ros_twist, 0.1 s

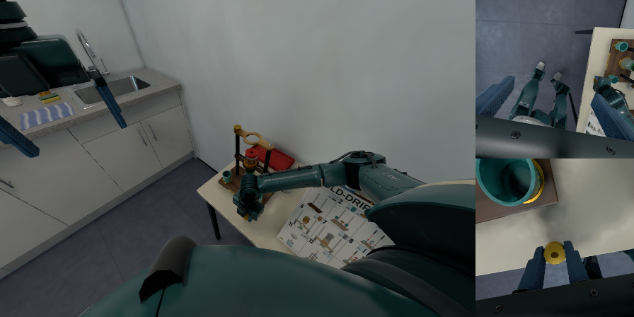R 370 -152 47, 0 0 -100, -86 -51 -1, 27. L 389 152 514, 0 0 -100, 33 -94 0, 110. Base. Head -18 45. Camera 106 -26 665, 67 -22 -71, -32 -95 0

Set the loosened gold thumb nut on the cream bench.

right_twist: {linear: {x: 0.004, y: 0.005, z: -0.082}, angular: {x: 0.00, y: 0.00, z: 0.00}}
right_gripper: {position: 0.000}
left_twist: {linear: {x: 0.000, y: 0.000, z: 0.000}, angular: {x: 0.00, y: 0.00, z: 0.00}}
left_gripper: {position: 0.110}
cmd_vel: {linear: {x: 0.000, y: 0.000}, angular: {z: 0.00}}
head: {pan: 0.00, tilt: 0.00}
